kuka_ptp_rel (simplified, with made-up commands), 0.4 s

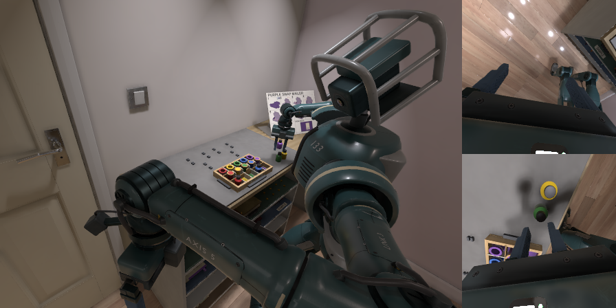R joints 86 116 -93 138 -93 84 -69, 216 -423 96, 0 1 -100, -100 -1 0, 34. L joints -8 109 17 103 110 -93 17, 375 450 246, 0 0 -100, 0 -100 0, 110. Torso joints 354. Base. Camera 221 643 650, 20 -84 -51, -96 -28 8

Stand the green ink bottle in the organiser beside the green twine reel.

R: PTP_REL {A1 -0.87, A2 1.97, A3 -1.20, A4 -0.96, A5 -0.90, A6 -1.77, A7 -2.86}
L: PTP_REL {A1 0.10, A2 -0.06, A3 -0.03, A4 0.05, A5 -0.03, A6 -0.06, A7 0.03}
